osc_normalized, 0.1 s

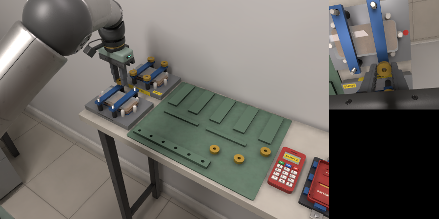R 616 81 922, 0 0 -100, 6 100 0, 25. Base. Camera 98 -479 1439, 60 45 -66, 57 -82 -4

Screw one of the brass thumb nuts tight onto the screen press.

[0.000, 0.000, 0.000, 0.003, -0.001, -0.348, 1.00, 0.000, 0.000, 0.000]
